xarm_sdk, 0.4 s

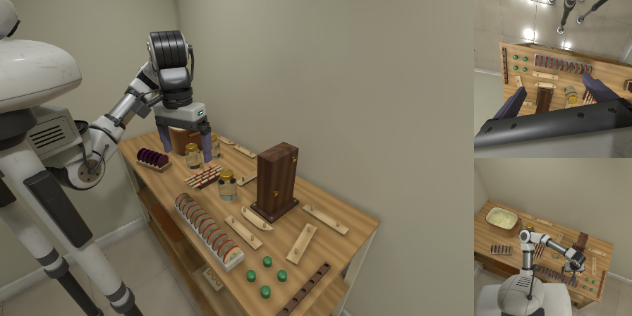R 363 -280 1190, 0 0 -100, 0 100 0, 110. Base. Camera 6 -608 1456, 75 40 -53, 45 -89 -4
arm.set_servo_cartesian([363.5, -279.5, 1190.2, 180.0, 0.0, 180.0])
arm.set_gripper_position(850)
base.move(0.0, 0.0, 0.0)

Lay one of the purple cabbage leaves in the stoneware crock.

arm.set_servo_cartesian([363.8, -279.0, 1190.4, 180.0, 0.0, 180.0])
base.move(76.7, 70.3, 0.2)
